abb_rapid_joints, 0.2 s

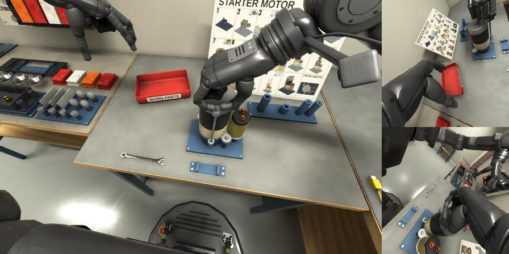R joints 103 35 -69 116 115 -67 -14, 346 6 1020, -2 11 -99, -13 99 11, 1, tips 17 34 106, 20 56 108, 6 43 71, -10 40 63, -21 39 57. L joints 106 66 -63 101 111 -86 -14, 458 277 1064, 0 -1 -100, -57 82 -1, 94, tips 15 8 124, 24 -101 125, 6 -102 125, -10 -41 66, -21 -39 59. Torso joints 195. Base. Camera 140 14 1265, 53 12 -84, 17 -98 -3
T_ROB_R: MoveAbsJ [103.5,35.4,-69.4,116.3,114.8,-66.8,-13.8], vmax, fine, tool0;
T_ROB_R: g_MoveTo 0.5;
T_ROB_R: Set_thumb [17.1,33.9,105.8];
T_ROB_R: Set_index [20.3,55.6,108.5];
T_ROB_R: Set_middle [5.9,43.2,70.6];
T_ROB_R: Set_ring [-10.1,39.9,62.6];
T_ROB_R: Set_little [-21.1,39.3,56.9];
T_ROB_L: MoveAbsJ [105.6,66.3,-63.1,101.2,110.7,-85.8,-14.0], vmax, fine, tool0;
T_ROB_L: g_MoveTo 94.3;
T_ROB_L: Set_thumb [14.9,7.8,124.2];
T_ROB_L: Set_index [24.0,-101.4,125.4];
T_ROB_L: Set_middle [6.1,-101.6,125.1];
T_ROB_L: Set_ring [-9.6,-40.7,66.1];
T_ROB_L: Set_little [-20.9,-39.5,59.4];
Set_torso [195.4];
Set_base [0.0,0.0,0.0];

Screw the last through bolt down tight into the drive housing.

T_ROB_R: MoveAbsJ [112.0,39.4,-76.1,126.8,98.1,-59.7,20.4], vmax, fine, tool0;
T_ROB_R: g_MoveTo 0.0;
T_ROB_R: Set_thumb [18.1,36.4,104.3];
T_ROB_R: Set_index [19.9,49.1,104.5];
T_ROB_R: Set_middle [6.4,43.2,68.4];
T_ROB_R: Set_ring [-10.1,39.9,59.8];
T_ROB_R: Set_little [-20.2,39.8,55.2];
T_ROB_L: MoveAbsJ [105.5,66.3,-63.1,101.2,110.7,-85.8,-14.1], vmax, fine, tool0;
T_ROB_L: Set_thumb [14.9,7.7,124.3];
T_ROB_L: Set_index [23.9,-100.9,125.3];
T_ROB_L: Set_middle [6.1,-101.8,125.1];
T_ROB_L: Set_ring [-9.6,-40.8,66.2];
T_ROB_L: Set_little [-20.7,-39.5,59.4];
Set_base [0.1,0.0,0.0];
